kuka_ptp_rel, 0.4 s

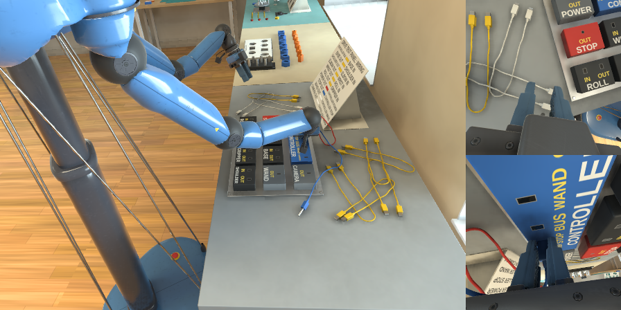R joints -4 33 52 38 -64 -67, 688 -48 59, 33 58 -75, -87 50 0, 15. L joints 23 36 73 30 -102 -69, 648 336 181, 26 -42 -87, -82 -57 3, 25. Torso joints 736. Base. Camera 15 -938 807, 30 74 -60, 89 -44 -9

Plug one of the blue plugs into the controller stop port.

R: PTP_REL {A1 0.09, A2 -1.24, A3 3.83, A4 -0.35, A5 -1.94, A6 1.44}
R: GRIP(29.7)
L: PTP_REL {A1 0.14, A2 -0.46, A3 1.08, A4 0.14, A5 -0.45, A6 0.13}
